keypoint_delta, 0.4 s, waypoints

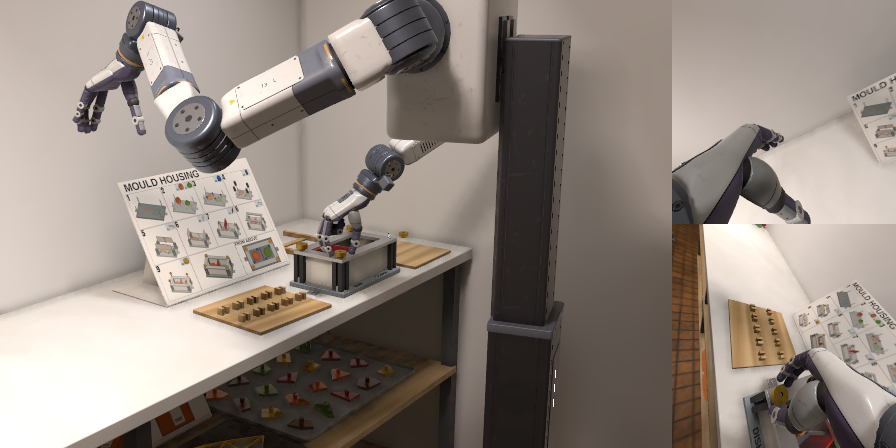R 12 555 1945, 0 100 0, -99 0 -17, 34, tips 15 22 125, 23 71 126, 7 71 126, -10 40 66, -21 39 60. L -424 239 1689, 0 100 0, 92 0 -40, 96, tips 15 12 123, 21 -106 124, 4 -106 125, -13 -107 122, -28 -104 102. Base. Camera 666, 0 25 97, 100 0 0

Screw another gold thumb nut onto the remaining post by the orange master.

R501504500492501499505501501t500507500i500494500m500494500r500500500l500500500 L500500500 B500500500
